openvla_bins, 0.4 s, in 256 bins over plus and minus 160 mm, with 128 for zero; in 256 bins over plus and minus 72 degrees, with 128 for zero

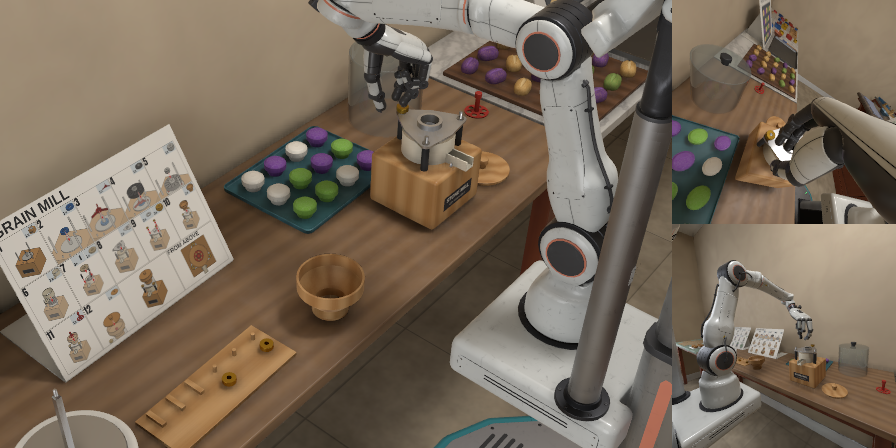R 111 -252 1919, -1 78 63, 81 -36 46, 27, tips 21 42 177, 34 90 178, 9 91 178, -14 57 94, -30 55 84. Base. Camera 1275, 1 -78 -63

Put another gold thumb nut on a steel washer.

111 151 104 128 106 110 50 128 128 128 128 128 128 128 128 128 128 128 128 128 128 128 128 128 128
